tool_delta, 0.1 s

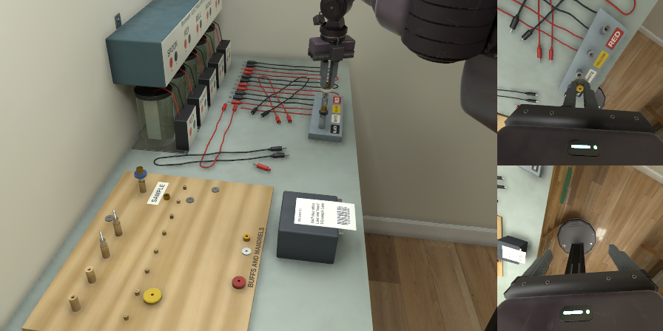R 463 313 858, 0 100 0, 95 0 30, 110. L 221 504 1114, 1 100 0, 97 -1 23, 13. Base. Camera 635, 1 58 82, 100 -1 0

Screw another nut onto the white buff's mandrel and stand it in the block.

R500499500 L500500502500500499487 B500500500
